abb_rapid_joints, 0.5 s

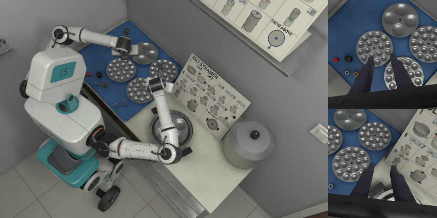R joints 144 64 -115 117 -77 72 32, 482 -243 1094, 54 20 -82, 35 -94 0, 38. L joints 125 1 -98 73 -79 102 107, 504 18 1090, 33 27 -91, 64 -77 1, 38. Torso joints 289. Base. Camera -237 -666 2394, 41 23 -88, 58 -81 6
T_ROB_R: MoveAbsJ [144.0,63.6,-114.7,116.7,-77.1,72.0,32.1], vmax, fine, tool0;
T_ROB_R: g_MoveTo 37.9;
T_ROB_L: MoveAbsJ [125.2,0.8,-97.6,72.6,-78.5,102.2,106.8], vmax, fine, tool0;
T_ROB_L: g_MoveTo 38.0;
Set_torso [289.0];
Set_base [0.0,0.0,0.0];

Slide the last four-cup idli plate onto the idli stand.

T_ROB_R: MoveAbsJ [144.0,64.0,-114.6,116.9,-77.2,72.0,31.9], vmax, fine, tool0;
T_ROB_L: MoveAbsJ [125.2,0.4,-97.6,72.2,-78.6,102.3,106.8], vmax, fine, tool0;
Set_base [0.0,0.0,3.6];
